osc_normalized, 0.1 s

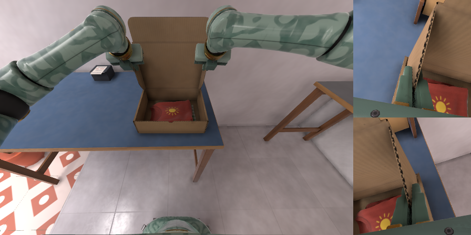R 661 -121 1059, 65 -3 -76, -8 -100 -2, 3. L 660 175 1059, 66 3 -75, 7 -100 2, 3. Base. Head 0 49. Camera 177 0 1291, 66 0 -75, 0 -100 0

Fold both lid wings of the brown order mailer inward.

[-0.011, 0.000, -0.012, 0.001, -0.017, -0.002, 0.98, -0.012, 0.000, -0.013, 0.001, -0.031, -0.001, 0.99, 0.000, 0.000, 0.000, 0.000, 0.000]
